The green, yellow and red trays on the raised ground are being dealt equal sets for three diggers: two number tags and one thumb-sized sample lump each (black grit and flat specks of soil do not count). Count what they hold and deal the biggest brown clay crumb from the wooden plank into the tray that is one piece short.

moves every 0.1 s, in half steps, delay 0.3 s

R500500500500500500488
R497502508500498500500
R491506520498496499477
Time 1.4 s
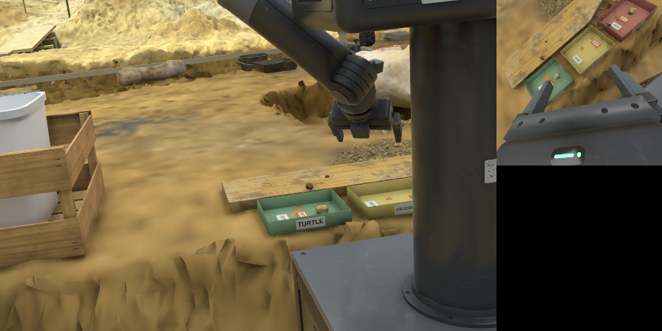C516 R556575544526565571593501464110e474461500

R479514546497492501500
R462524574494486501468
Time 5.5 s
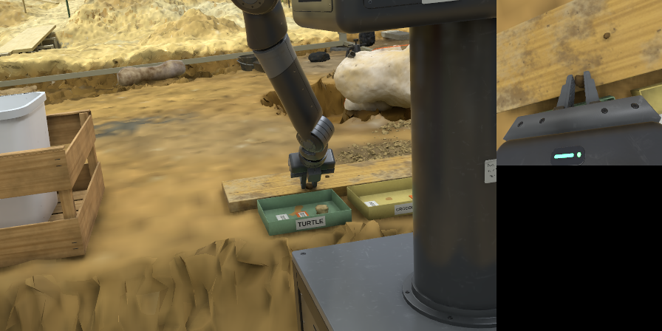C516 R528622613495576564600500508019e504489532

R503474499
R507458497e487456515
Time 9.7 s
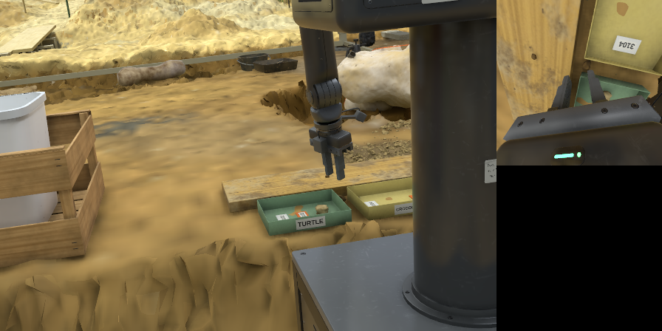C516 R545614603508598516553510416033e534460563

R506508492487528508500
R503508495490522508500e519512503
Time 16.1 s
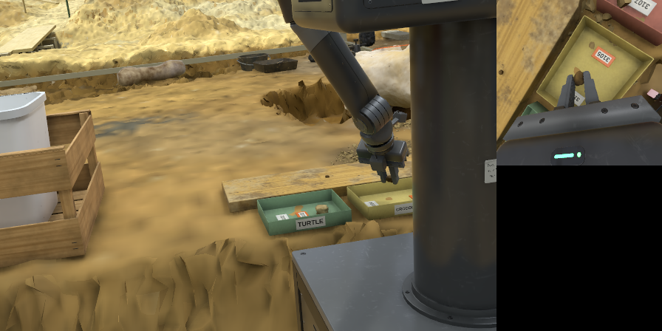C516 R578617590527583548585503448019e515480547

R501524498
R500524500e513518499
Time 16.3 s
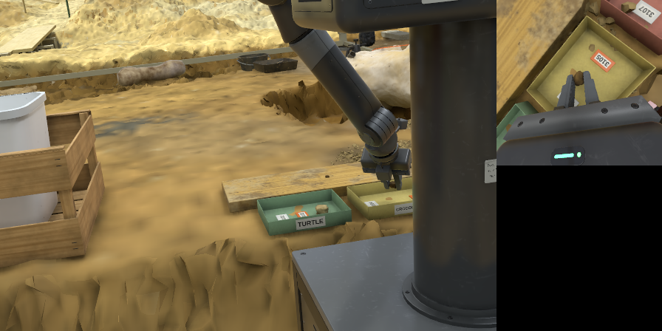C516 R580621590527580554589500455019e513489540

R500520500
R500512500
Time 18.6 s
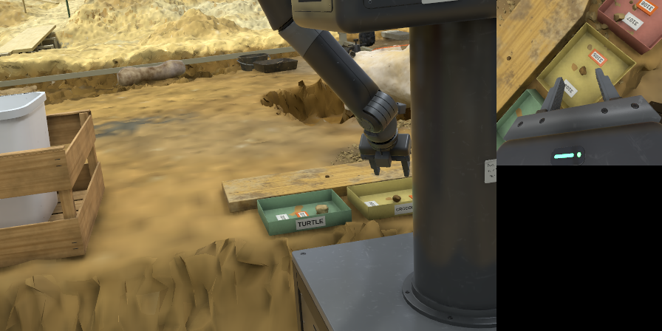C516 R577607582527579556590500457060e505479539

hold
hold
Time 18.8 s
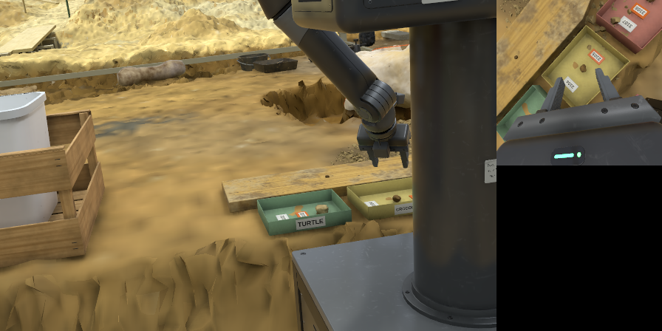C516 R576602580527579556590500457060e502473539

hold
hold
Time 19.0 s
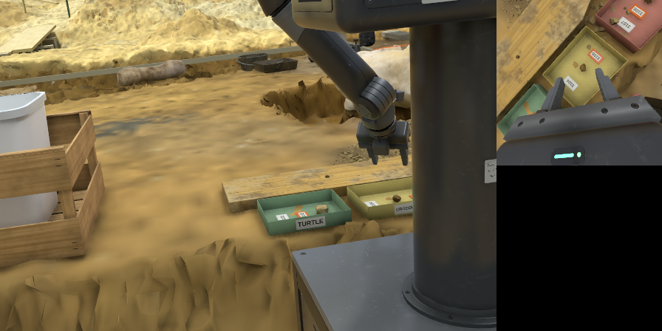C516 R575601580527579556590500457060e501472539

hold
hold
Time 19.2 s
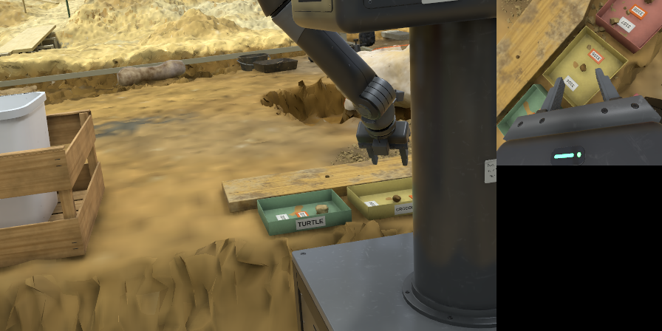C516 R575601580527579556590500457060e501472539

hold
hold
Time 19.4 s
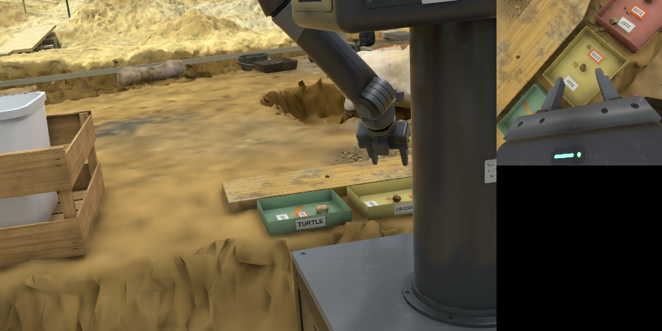C516 R575601580527579556590500457060e501472539

hold
hold
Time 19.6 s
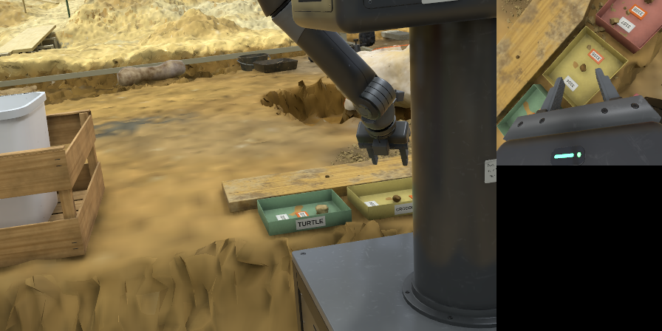C516 R575601580527579556590500457060e501472539

done
